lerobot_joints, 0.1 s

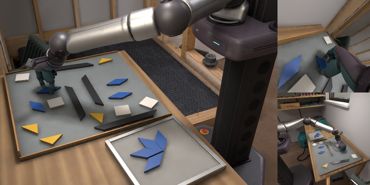R joints -26 89 -69 63 52 43 48, 708 -137 24, 0 0 -100, 39 -92 0, 19, tips 15 23 124, 15 69 125, 6 43 74, -10 40 66, -21 39 59. Torso joints 692. Base. Camera 794 858 650, -34 -75 -57, -91 41 0
{"j1.pos": -25.8, "j2.pos": 89.4, "j3.pos": -69.3, "j4.pos": 62.6, "j5.pos": 51.5, "j6.pos": 42.6, "j7.pos": 47.7, "grip.pos": 19, "thumb_x.pos": 15.3, "thumb_y.pos": 22.6, "thumb_z.pos": 124.3, "index_x.pos": 15.3, "index_y.pos": 69.2, "index_z.pos": 125.3, "middle_x.pos": 6.0, "middle_y.pos": 43.3, "middle_z.pos": 73.6, "ring_x.pos": -9.9, "ring_y.pos": 40.3, "ring_z.pos": 65.6, "little_x.pos": -21.4, "little_y.pos": 39.3, "little_z.pos": 59.1, "t1.pos": 691.7, "forward.pos": 0.0, "left.pos": 0.0, "turn_left.pos": 0.0}

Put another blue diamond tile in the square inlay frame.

{"j1.pos": -25.9, "j2.pos": 89.0, "j3.pos": -69.3, "j4.pos": 62.9, "j5.pos": 51.5, "j6.pos": 42.8, "j7.pos": 47.5, "grip.pos": 4, "thumb_x.pos": 15.3, "thumb_y.pos": 28.6, "thumb_z.pos": 123.3, "index_x.pos": 16.1, "index_y.pos": 64.8, "index_z.pos": 124.7, "middle_x.pos": 6.0, "middle_y.pos": 43.0, "middle_z.pos": 71.3, "ring_x.pos": -9.9, "ring_y.pos": 40.1, "ring_z.pos": 63.2, "little_x.pos": -21.1, "little_y.pos": 39.3, "little_z.pos": 57.2, "t1.pos": 691.7, "forward.pos": 0.0, "left.pos": 0.1, "turn_left.pos": 0.0}
